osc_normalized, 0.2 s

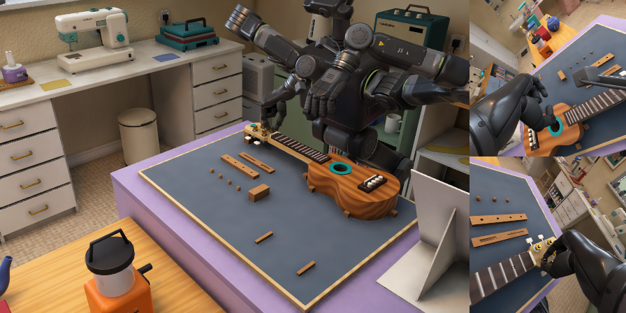R 392 26 90, 1 0 -100, 60 -80 0, 2, tips 14 34 124, 16 57 126, 6 45 63, -10 41 57, -22 41 52. L 433 237 203, 0 -1 -100, -100 0 0, 10, tips 17 -29 106, 17 -65 108, 6 -43 74, -10 -40 66, -21 -39 59. Base. Camera 1245 870 686, -55 -66 -51, -77 64 -1

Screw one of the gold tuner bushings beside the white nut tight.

[0.000, -0.006, -0.001, 0.000, -0.005, -0.690, 1.00, 0.000, 0.000, 0.000, 0.000, 0.000, 0.000, 0.000, 0.000, 0.000, -0.001, 0.007, -0.007, -0.003, 0.008, -0.007, 0.005, -0.001, -0.002, 0.000, 0.000, 0.000, 0.79, 0.000, 0.000, 0.000, 0.000, 0.000, 0.000, 0.000, 0.000, 0.000, 0.000, 0.000, 0.000, 0.000, 0.000, 0.000, 0.000, 0.000, 0.000]
